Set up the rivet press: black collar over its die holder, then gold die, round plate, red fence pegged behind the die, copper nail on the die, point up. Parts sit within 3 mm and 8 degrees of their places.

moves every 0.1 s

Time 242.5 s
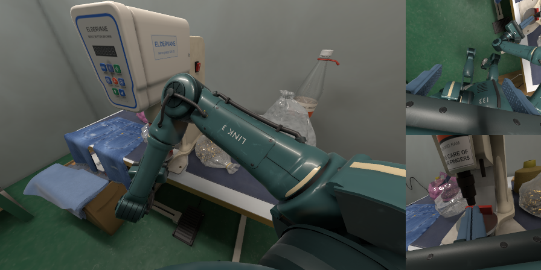C535 R458584352509500600600500491001e490523318 L426488270501600500585499552110e412470206 E468535

hold
hold
hold
hold
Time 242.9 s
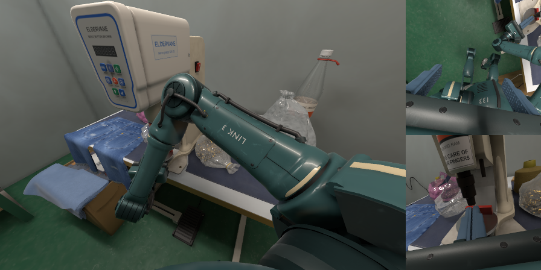C535 R458584352509500600600500491001e490523318 L426488270501600500585499552110e412470206 E468535

hold
hold
hold
hold
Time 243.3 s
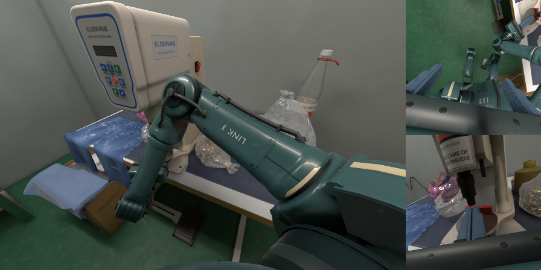C535 R458584352509500600600500491001e490523318 L426488270501600500585499552110e412470206 E468535

hold
hold
hold
hold
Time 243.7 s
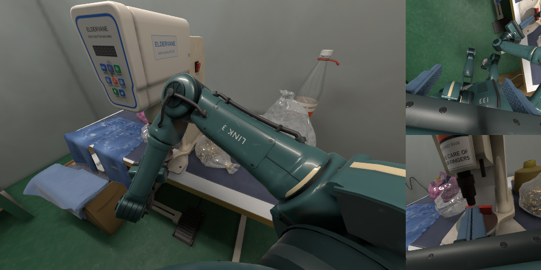C535 R458584352509500600600500491001e490523318 L426488270501600500585499552110e412470206 E468535

hold
hold
hold
hold
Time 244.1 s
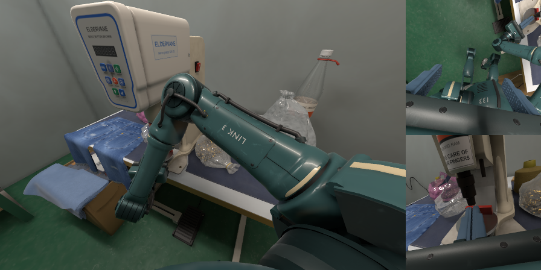C535 R458584352509500600600500491001e490523318 L426488270501600500585499552110e412470206 E468535

hold
hold
hold
hold
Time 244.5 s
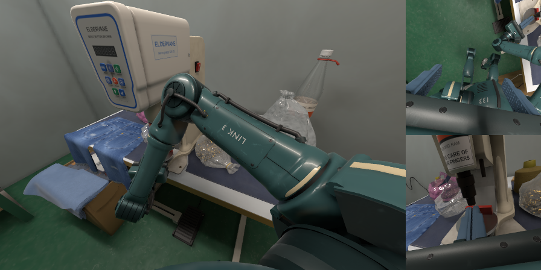C535 R458584352509500600600500491001e490523318 L426488270501600500585499552110e412470206 E468535

hold
hold
hold
hold
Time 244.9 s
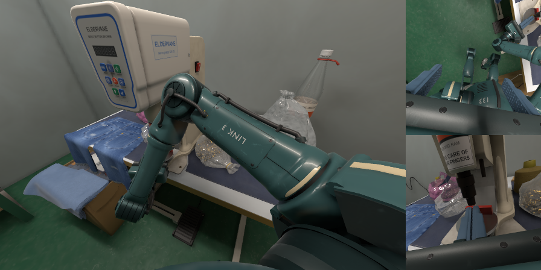C535 R458584352509501600600500491001e490523318 L426488270501600500585499552110e412470206 E468535

hold
hold
R500500501
R500499502
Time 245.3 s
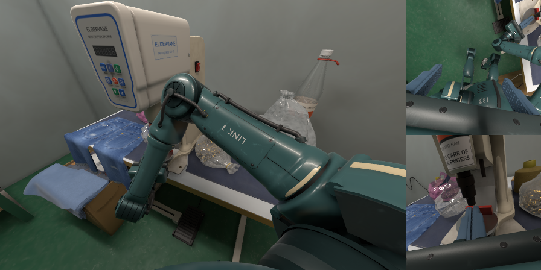C535 R458584352509501600600500491001e490523318 L426488270501600500585499552110e412470206 E468535

R500499503
R500500503
R501500504
R501500505
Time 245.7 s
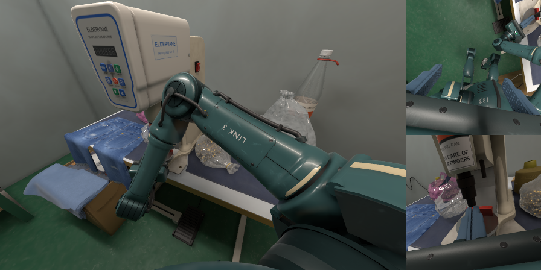C535 R458584353509500600600500491001e491523319 L426488270501600500585499552110e412470206 E468535

R501500506
R501500507
hold
hold
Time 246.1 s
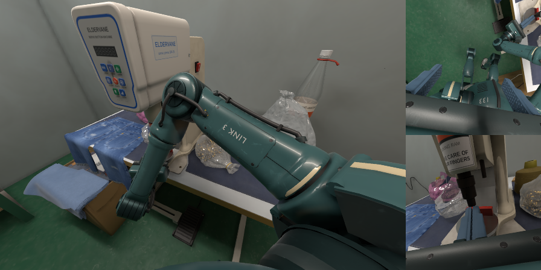C535 R458584353508500600600500492001e491523319 L426488270501600500585499552110e412470206 E468535

hold
hold
hold
hold
